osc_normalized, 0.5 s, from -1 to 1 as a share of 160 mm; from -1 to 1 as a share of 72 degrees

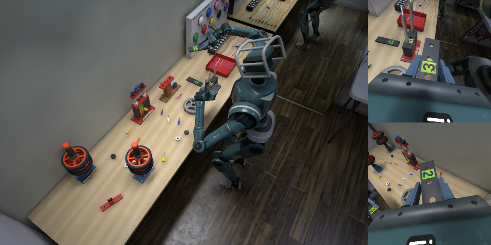R 463 -298 379, 71 45 -55, 54 -84 1, 44. L 291 -41 234, -20 -82 -54, -97 24 -1, 44. Base. Camera 80 1146 1521, 20 -55 -81, -95 -32 -1

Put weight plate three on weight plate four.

[0.000, 0.000, 0.000, 0.000, 0.000, 0.000, 0.38, -0.008, -0.632, 0.275, 0.001, -0.002, -0.002, 0.38, 0.000, 0.000, 0.000]
